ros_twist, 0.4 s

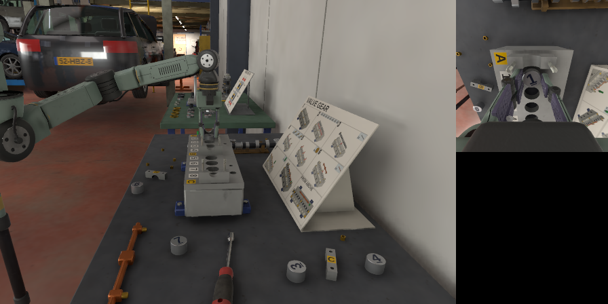R 779 203 132, 0 0 -100, 99 -14 0, 33. Base. Camera 602 -815 418, 22 92 -33, 97 -23 2

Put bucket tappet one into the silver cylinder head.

twist: {linear: {x: 0.000, y: 0.000, z: -0.001}, angular: {x: 0.00, y: 0.00, z: 0.00}}
gripper: {position: 0.045}
cmd_vel: {linear: {x: 0.000, y: 0.000}, angular: {z: 0.000}}
